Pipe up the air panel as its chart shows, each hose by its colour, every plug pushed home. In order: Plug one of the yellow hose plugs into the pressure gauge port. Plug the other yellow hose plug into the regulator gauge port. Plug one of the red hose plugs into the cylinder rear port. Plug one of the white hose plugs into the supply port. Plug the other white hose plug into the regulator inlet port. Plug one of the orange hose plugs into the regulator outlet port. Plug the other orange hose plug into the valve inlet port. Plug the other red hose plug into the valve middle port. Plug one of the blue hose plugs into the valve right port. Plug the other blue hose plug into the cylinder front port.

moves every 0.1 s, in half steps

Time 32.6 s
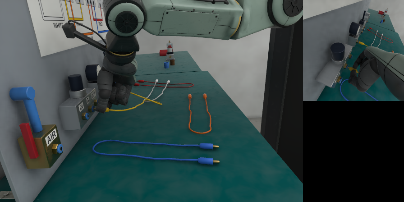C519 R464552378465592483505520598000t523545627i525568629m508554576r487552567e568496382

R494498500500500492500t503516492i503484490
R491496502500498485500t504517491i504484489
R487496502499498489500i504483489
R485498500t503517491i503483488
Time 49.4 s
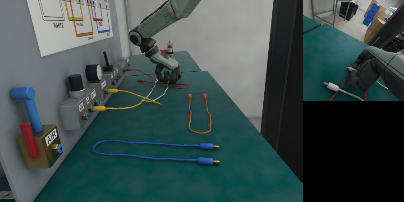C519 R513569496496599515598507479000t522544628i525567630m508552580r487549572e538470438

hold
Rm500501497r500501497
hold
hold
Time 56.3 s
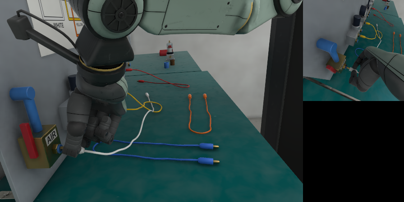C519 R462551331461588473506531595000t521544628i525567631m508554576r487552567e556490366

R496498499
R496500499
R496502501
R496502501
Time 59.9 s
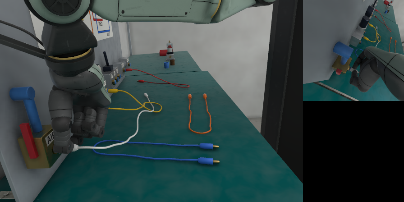C519 R458550332479593471508531595000t519545628i525567631m508554576r487552567e545484363

R494500498t501503499i501497499
R494498500t499500500i499500500
Rt499499500i497501500
R496494499t500499500i499501500
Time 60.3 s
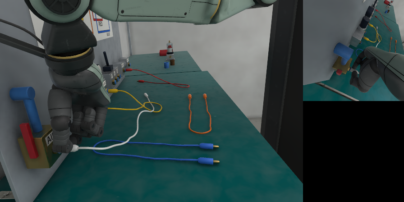C519 R458550332479593471508531595000t518543628i525569631m508554576r487552567e546485363

R500488500t501499500i499501500
R516468501t501496499i499504499
R534452510501504502500t501499500i499502499m500499502r500499502
R546458541506514516500t501496500i499504499m500499506r500498506
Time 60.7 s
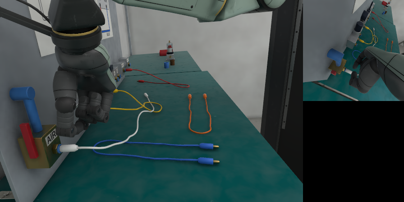C519 R462542334475593472510531595003t519541628i524572631m508554577r487551568e549487364

R548474575510526530500t502493501i499506500m500498509r500497508
R545492595511532534500t502493501i499506500m500499509r500498508
R540504604513532533500t502496501m500500507r500499506
R535508607515532527500r500500504
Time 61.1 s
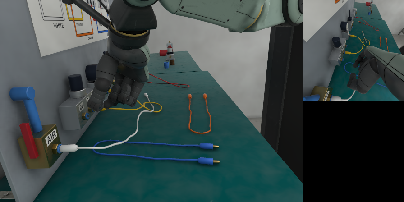C519 R471540356449585489524527593012t521535629i523578631m508552587r487548578e567495375

R533508606516530524500m500500503
R532508608515528519500
R532508608513528512500r500500501
R530506609512526508500
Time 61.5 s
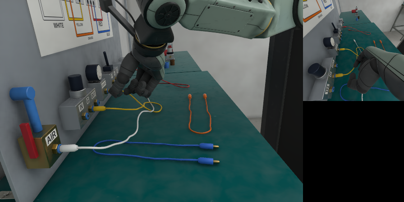C519 R477541381439579508540522589011t522535629i523578631m508552589r487549579e579498383

R528506609511526503500
R528506607509524498500
R528506609507524496500
R530506609506524493500
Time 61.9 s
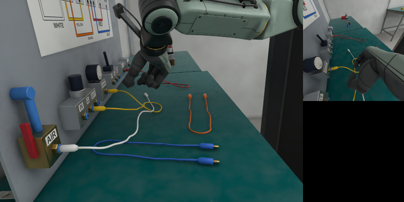C519 R483543405443579523556517581011t522535629i523578631m508552590r487549580e584498387

R528504609506524493500
R528504609504524493500
R528504609504522493500
R526508608504522493500
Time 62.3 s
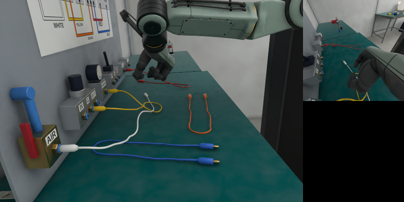C519 R490544430451581533569512571011t522535629i523578631m508552590r487549580e585498389

R526514608504524493500
R524536595506522493500
R519560577506516495500
R511570545503510497500
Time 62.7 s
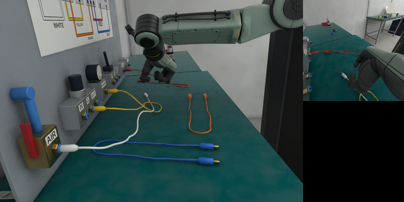C519 R494553450460582541579508561011t522535629i523578631m508552590r487549580e580498390

R506566516
R502540501
R501512498
hold
hold
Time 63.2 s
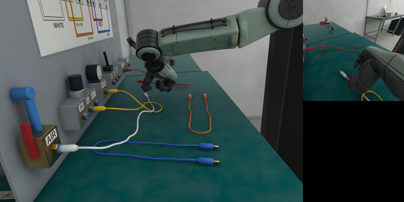C519 R495561450461582542579507561011t522535629i523578631m508552590r487549580e578498391

R482514520488500492500t500498500i500502500
R464530535478502483500
R462534537480502484500
R470534529484500489500t500502500i500498500
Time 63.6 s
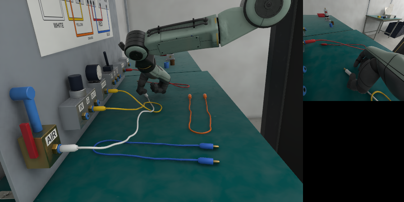C519 R489566456469589533580507559014t522533629i523580631m508552590r487549580e566495395

R487528517489500495500t500503499i500497499
R496518505t501508497i501492497m500500497r500500497
R502510499t500501500i500499500m499500500r499500500
Rt501503499i501495499m500500499r500500499
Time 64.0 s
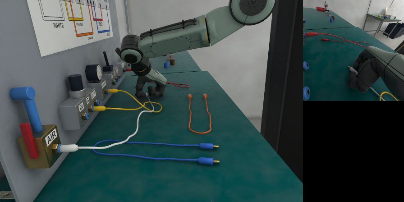C519 R488571458471591529581507559006t522538627i524575628m508552588r487549578e560494397

Rt501508497i501492497m500500497r500501497
R498504499500500500500t501510496i501490497r500500496
Rt501512495i502488496m500500496
Rt501510496i502490496m500500496r500500497
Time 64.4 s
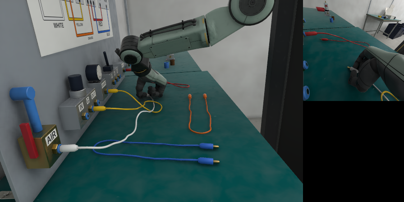C519 R488571458471591529581507559000t523543626i525570627m508552585r486549575e560494397

R499502498t501512495i502487495m500500496r500501497
Rt501513494m500500496r500501497
Rt502514494i503485494m500500496r500501497
Ri503485493m500500496r500501497
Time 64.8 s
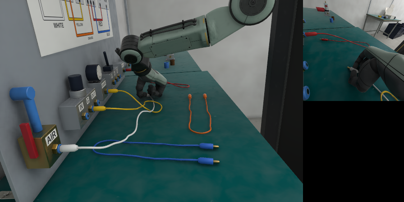C519 R488571458471591529581507559000t523544627i525569629m508552580r486550571e560494397

R498500499t502515493i502485492r500501497
R498480501m500501498r500501497
R499454502502500501500
R503426497505500504500t504512494i494490494m500502498r500501498
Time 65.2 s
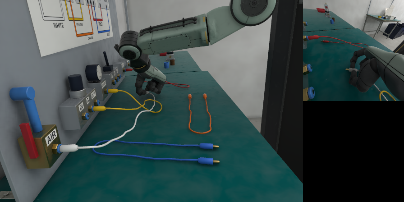C519 R487566458471591529581507559000t521544628i534566629m508553577r486551568e562494397

R504408487510498507500t504513493
R501412461512490508500t505514492i495488492
R498430430512482508500t505515491i500485490
R493460406512476508500
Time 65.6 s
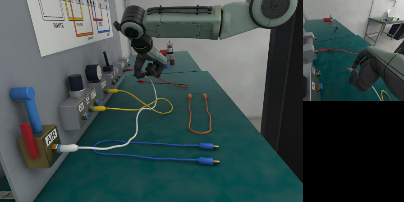C519 R487547450463587534576507565000t521543628i525569630m508554575r486552567e572497392

R490486393511472505500t505516491r500500501
R490496388509468505500i503486491
R490500386507468506500
R490500386503468503500
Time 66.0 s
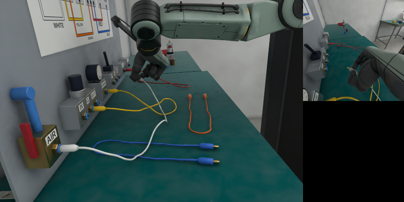C519 R484545425453583531559504581000t524543629i526568629m508554575r486552567e582498388

R490498388502468501500t503519490i502484491
R490498388501466498500
R490498388499466496500
R488498388498468493500
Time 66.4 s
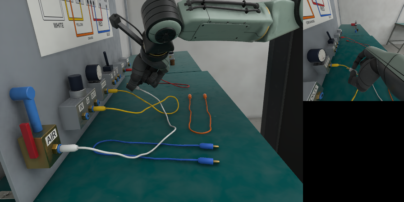C519 R482544400448583520538501593000t523543629i526568630m508554575r486552568e585498387

R486498387497468489500
R481500388496466484500
R473504394497468482500
R454516415496474480500
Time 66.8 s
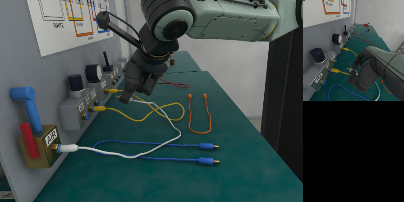C519 R478544375454588507515500599000t523543629i526568630m508554575r486552568e578498383

R438526442496482478500
R442528470497490482500
R457522491498496487500
R477512501
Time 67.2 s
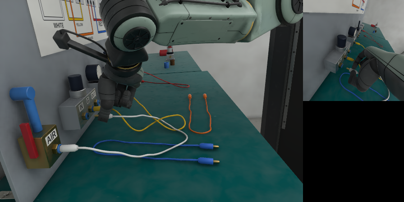C519 R467551367466594503506499600000t523543629i526568630m508554575r486552568e564494375

hold
Rt504517490i502486492
Rt503513492i500490494r500500499
R500500500t503509495i501493497
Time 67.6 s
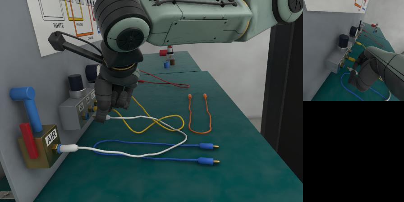C519 R466551367466594502506500600000t524543630i525568630m508554575r486552567e563494375

Ri501494497
R502500501
R521500500
R544502501
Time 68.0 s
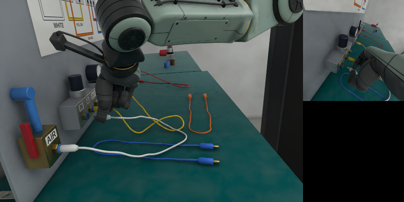C519 R468551367466594502506500600000t524543629i525568630m508554575r486552567e565494376

R564514515498500501500
R578526534495500503500t501510494i501492496r500500501
R579540551493500502500t501510495i501493496
R570550559491500502500t501509495
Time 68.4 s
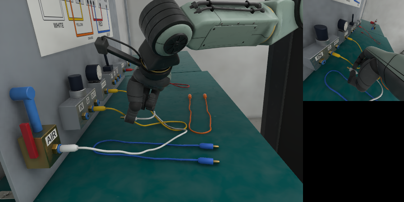C519 R484556374465594499506503600000t524543629i525568630m508554575r486552567e581498384

R549556546493500502500
R529556528t501510494
R513546512t499512494i502490495m500500501
R503532503500500500500t499514493i502488494
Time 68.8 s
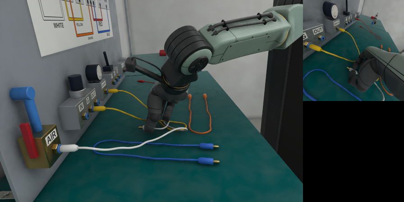C519 R491568381464593496506507600000t524543629i525568630m508554575r486552568e590498389

R500514500
R502504501t500511495i502491496m500500499r500500499
Rt501512494i502489495
Rt501514493i502488494
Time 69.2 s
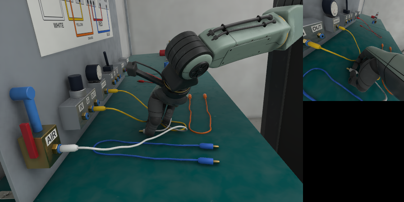C519 R491570381464593496506507600000t523543629i525568630m508554575r486552567e590498389

Rt501516491i502486492
Rt501518490i503485491m500500501r500500501
R500500500t502520489i503483490
hold
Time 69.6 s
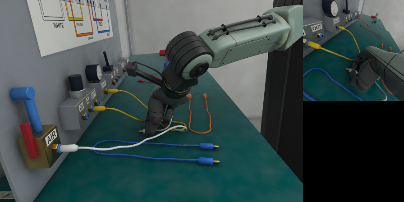C519 R491570381464593496506507600000t523543629i527567630m508554576r486552567e590498389

hold
hold
hold
R500500500
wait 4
R500504500t502512493i501491493m500499504r500498503
